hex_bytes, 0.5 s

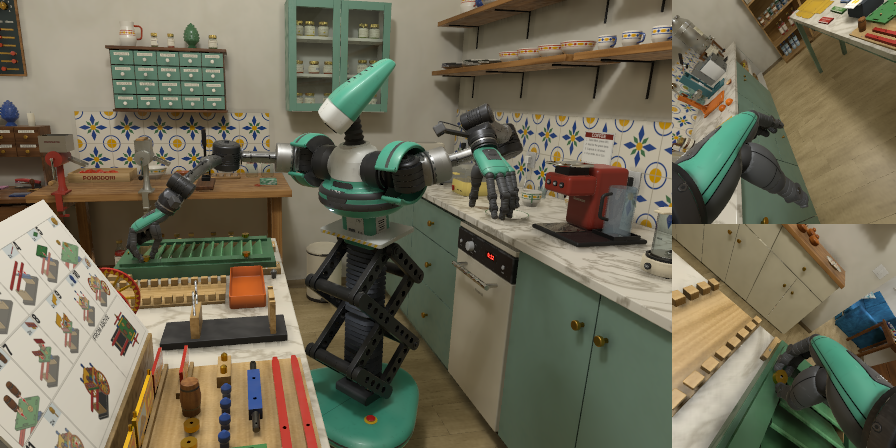R -530 441 1294, 0 100 -1, -95 0 -30, 13, tips 11 35 123, 26 62 125, 6 63 124, -10 42 56, -22 42 51. L 340 236 1061, -1 100 -1, -19 1 98, 96, tips 15 12 123, 21 -106 124, 4 -106 125, -13 -107 122, -28 -104 102. Base. Camera 1366, 0 25 97, 100 -2 0

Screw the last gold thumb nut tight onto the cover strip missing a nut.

8028007F67FC80EA74FFC80C8027FF7F87F37F08008008007F580E7F1800800800800800800800800800000800800800800800800800800800800800800800800800800800800
